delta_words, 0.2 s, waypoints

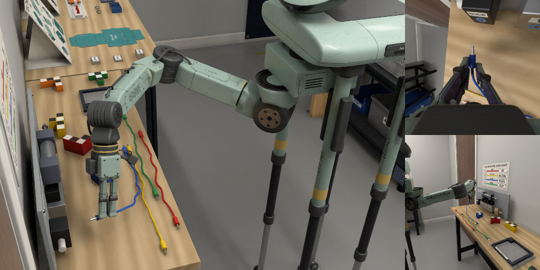R -228 875 928, 0 91 -42, -49 37 79, 13. Base. Camera 973, 1 57 82, 100 -2 0

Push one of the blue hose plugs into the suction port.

R left 12 down 11 near 13 tipnear 2 cw 9 tipright 2 close 13 B500500500
